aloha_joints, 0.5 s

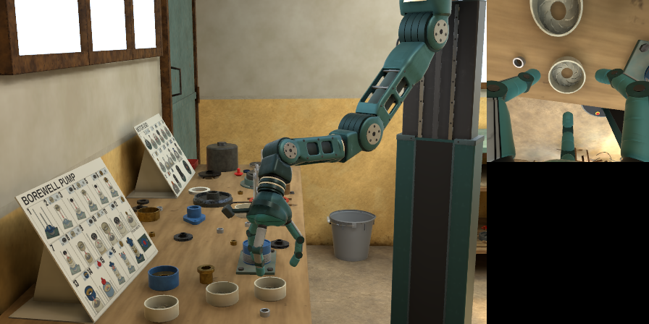R joints 18 39 54 21 -58 146, 627 -148 82, 0 0 -100, -99 -17 0, 88, tips 0 -52 153, 45 26 153, -45 26 153. Torso joints 725. Base. Camera 1702 517 565, -81 -55 -20, -56 83 -2
[0.323, 0.676, 0.943, 0.362, -1.014, 2.555, 0.60, 0.000, -0.052, 0.153, 0.045, 0.026, 0.153, -0.045, 0.026, 0.153, 0.725, 0.000, 0.000, 0.000]

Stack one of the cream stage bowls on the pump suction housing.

[0.323, 0.732, 0.639, 0.440, -0.784, 2.431, 0.60, 0.000, -0.053, 0.153, 0.045, 0.027, 0.153, -0.046, 0.026, 0.153, 0.725, 0.000, 0.000, 0.000]
